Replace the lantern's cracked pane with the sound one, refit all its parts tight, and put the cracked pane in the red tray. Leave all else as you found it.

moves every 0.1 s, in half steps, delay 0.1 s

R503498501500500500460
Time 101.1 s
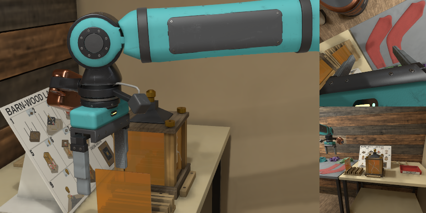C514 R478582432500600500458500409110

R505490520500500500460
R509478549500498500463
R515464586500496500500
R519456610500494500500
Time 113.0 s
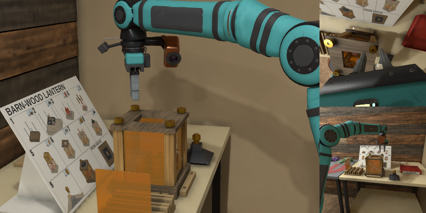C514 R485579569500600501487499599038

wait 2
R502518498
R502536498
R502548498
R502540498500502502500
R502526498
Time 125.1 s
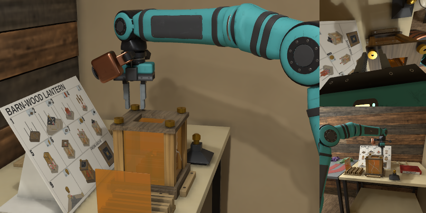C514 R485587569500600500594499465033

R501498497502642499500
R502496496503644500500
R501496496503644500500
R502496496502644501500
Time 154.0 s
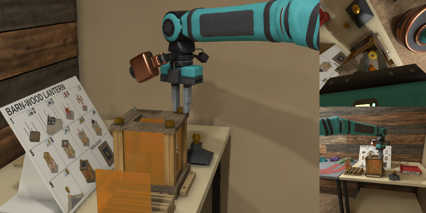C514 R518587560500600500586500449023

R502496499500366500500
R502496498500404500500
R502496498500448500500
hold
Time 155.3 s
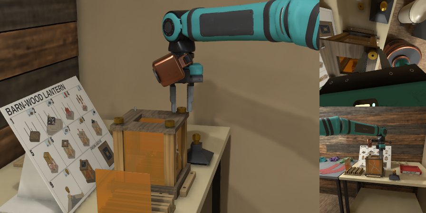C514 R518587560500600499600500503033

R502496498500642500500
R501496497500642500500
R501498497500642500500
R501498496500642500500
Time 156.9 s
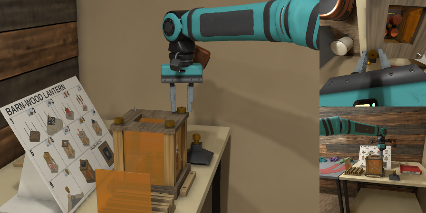C514 R518587560499600500402500521033

R501498497499642498500
R501496497499642498500
R500496497500642500500
R500496497500642500500
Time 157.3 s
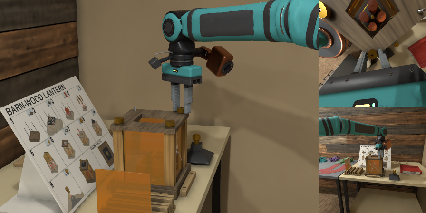C514 R518587560500600500440500580033

R502498496500642500500
R501498496498638500500
R502498498498608500500
R502496498500568500480
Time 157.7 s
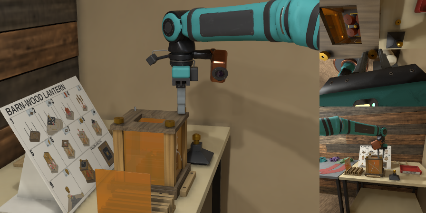C514 R518587560500600500517500598033

R501496497500522500500
R501496497500484500500
R501496497500436500500
R501496497500396500500
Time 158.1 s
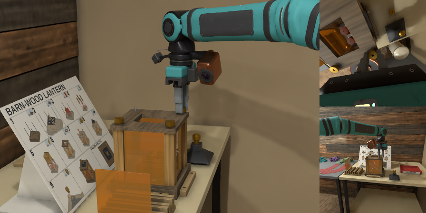C514 R518587560500600500539500592023

R501496497500368500500
R502496498500358500500
R500496496500358500500
R501496496500358500500
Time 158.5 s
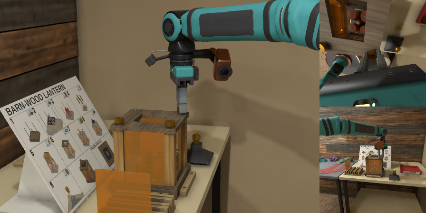C514 R518587560500600500468500595023

R502496496500356500500
R501496496500356500500
R500496497500356500500
R501496497500356500500
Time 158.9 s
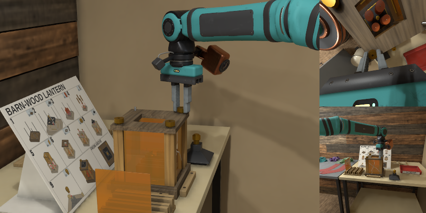C514 R518587560500600500413500550023

R501496497500356500500
R502496496500356500500
R500496496500356500500
R501496496500356500500
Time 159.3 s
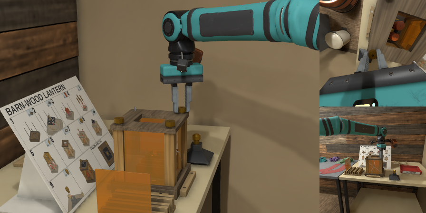C514 R518587560500600500408500460023

R502496497500356500500
R501496496500356500500
R500496497500356500500
R501496497500356500500
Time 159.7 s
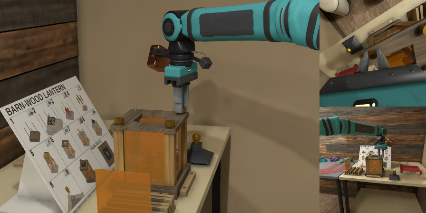C514 R518587560500600500468500405023

R502496498500356500500
R502496498500356500500
R501496496500356500500
R502496496500356500500
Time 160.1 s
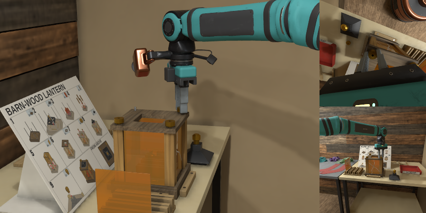C514 R518587560500600500548500412023

R502496497500358500500
R500496497500358500500
R501496497500356500500
R501496497500364500500
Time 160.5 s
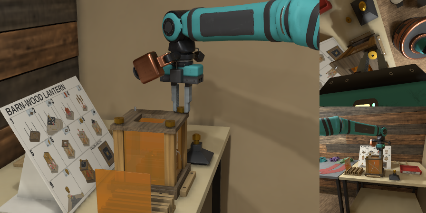C514 R518587560500600500594500466023

R502496498500402500500
R500496498500446500500
hold
hold
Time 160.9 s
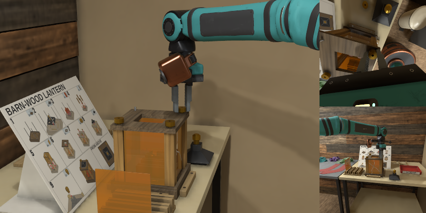C514 R518587560500600500596500528023

hold
hold
R501496498500508500510
R501496498500520500500
R501496496500558500500
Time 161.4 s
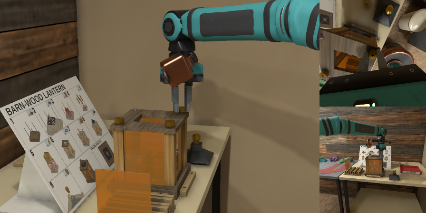C514 R518587560500600500596500528033

R501498496500598500500
R503496496500628500500
R502498498500640500500
R502496498500642500500
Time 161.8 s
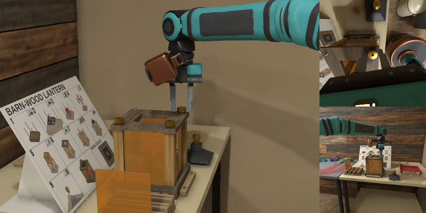C514 R518587560500600500597500474033

R501498497500642500500
R501496497500642500500
R500498497501644501500
R501496498503644499500
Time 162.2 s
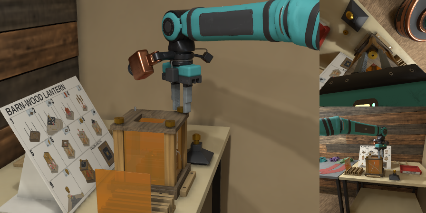C514 R518587560500600499556499417033

R501498496503644499500
R501496496500642500500
R500498496500642500500
R501496498500642500500
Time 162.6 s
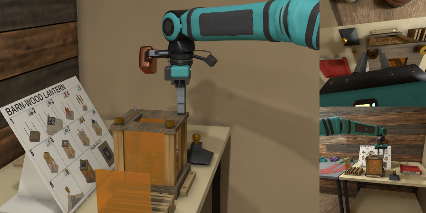C514 R518587560500600499467499406033

R501498497502642499500
R502498499502642499500
R500498497501644499500
R501496498501644498500
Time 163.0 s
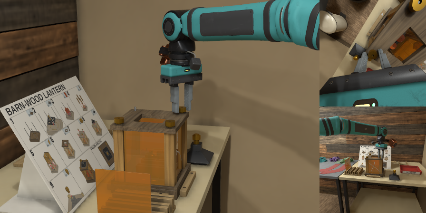C514 R518587560500600500408500460033

R501496498501644498500
R502496496500642500500
R502498496500642500500
R501498497500642500500
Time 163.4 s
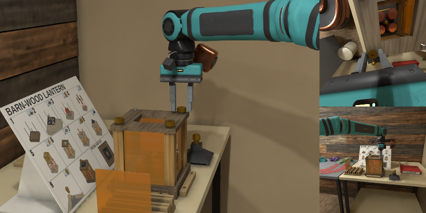C514 R518587560500600500409500541033

R501498497499642498500
R500498497499642498500
R500496497500644500500
R501496498500644500500
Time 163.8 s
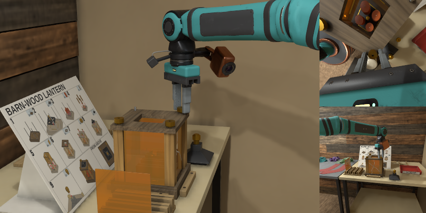C514 R518587560500600500467500595033

R500496498500638500500
R502498498500606500500
R502498498500566500480
R501498497500522500500
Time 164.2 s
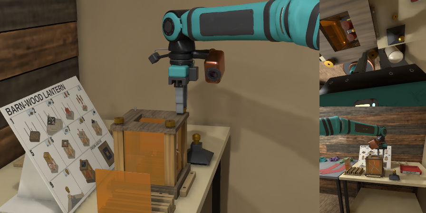C514 R518587560500600500534500594033

R501496497500484500500
R501496497500436500500
R501496497500396500500
R501496497500370500500
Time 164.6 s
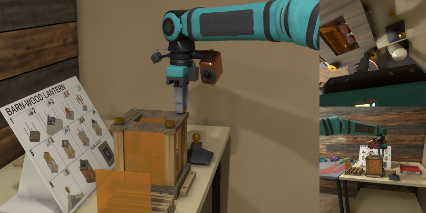C514 R518587560500600500534500594023

R502496498500360500500
R500496498500358500500
R501496496500356500500
R502496496500356500500
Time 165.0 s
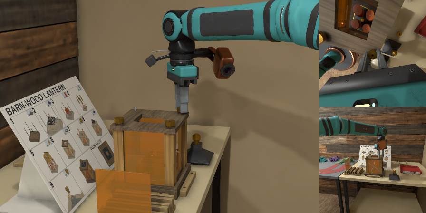C514 R518587560500600500459500591023

R501496496500356500500
R500496497500356500500
R501496497500356500500
R501496497500356500500
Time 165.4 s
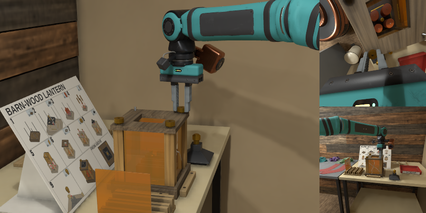C514 R518587560500600500402500521023

R502496498500356500500
R500496496500356500500
R501496496500356500500
R502496497500356500500
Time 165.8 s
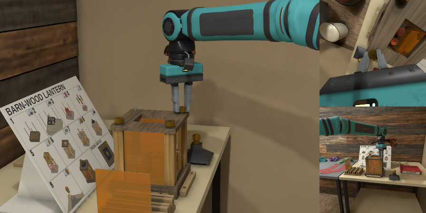C514 R518587560500600500413500451023

R501496496500356500500
R500496497500356500500
R501496497500356500500
R501496498500356500500
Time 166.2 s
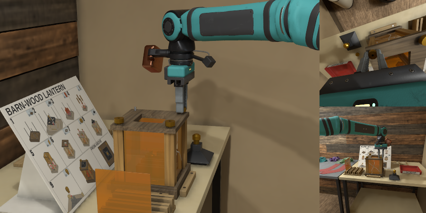C514 R518587560500600500477500403023

R502496498500356500500
R500496498500356500500
R502496496500356500500
R501496498500356500500
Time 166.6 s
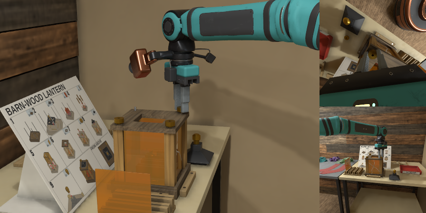C514 R518586560500600500565500424023

R500496497500356500500
R501496497500358500500
R501496497500364500500
R502496498500402500500
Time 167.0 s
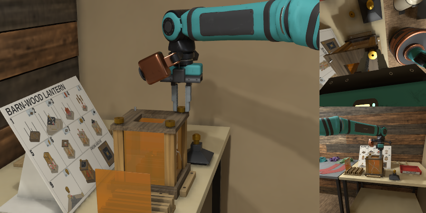C514 R518586560500600500600500496023

hold
R500496498500482500500
hold
hold
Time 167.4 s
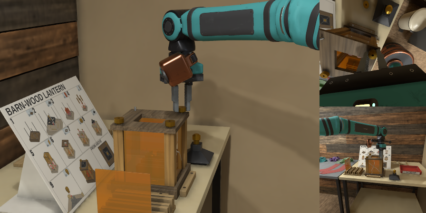C514 R518586560500600500596500528023

hold
R501496498500506500510
R501496496500520500500
R501496496500558500500
R501498496500598500500
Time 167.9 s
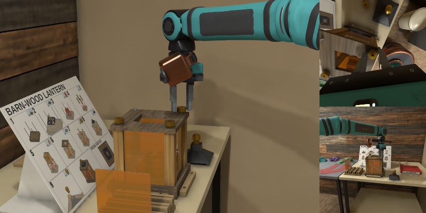C514 R518586560500600500597500523033

R500498498500628500500
R502498498500640500500
R502498498500642500500
R501496497500642500500
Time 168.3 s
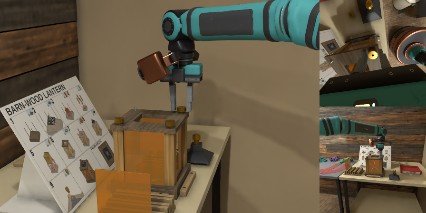C514 R518586560500600500589499454033

R501496497500642500500
R500498497501642501500
R502498497502642501500
R501498496503642499500
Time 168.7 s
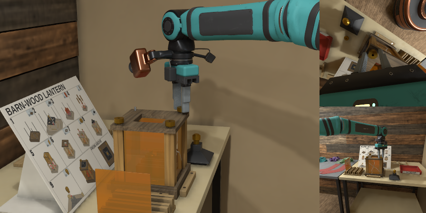C514 R518586560500600499527499404033

R503496496500644498500
R500498498500644500500
R501498498500644500500
R501498497502642499500
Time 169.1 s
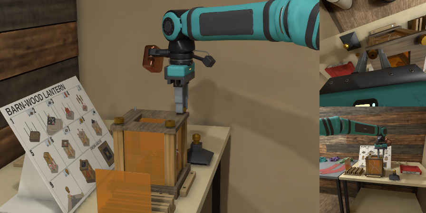C514 R518586560500600499457499410033

R500496497502642499500
R500496497501642498500
R501498498501642498500
R501498498501642498500
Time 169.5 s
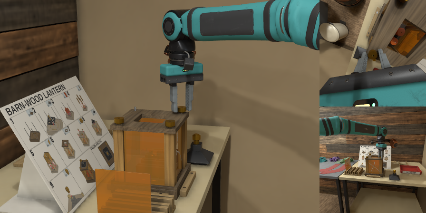C514 R518586560500600500402500480033

R500498498500642500500
R500498496500644500500
R501498497500644500500
R501498497499644498500
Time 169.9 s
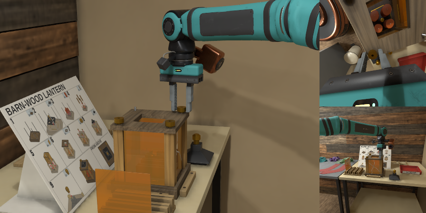C514 R518587560500600500413500550033

R501498499499642499500
R501496498500642500500
R502496496500642500500
R501496496500636500500
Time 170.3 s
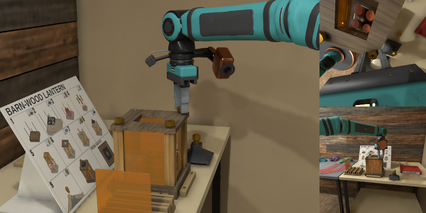C514 R518587560500600500478500597033

R500498496500606500500
R502498498500568500480
R501498497500522500500
R501498497498484501500
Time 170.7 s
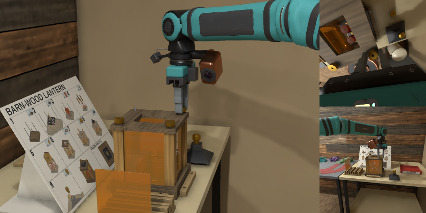C514 R518587560500600500544500590024

R501498497498436501500
R501496497500396500500
R501496497500370500500
R502496498500360500500
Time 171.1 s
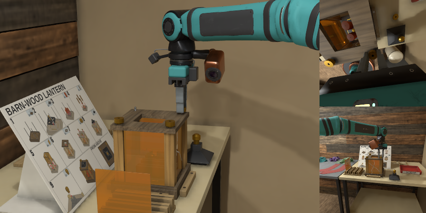C514 R518587560500600500508500600023

R502496498500358500500
R502496498500356500500
R501496498500356500500
R501496498500356500500
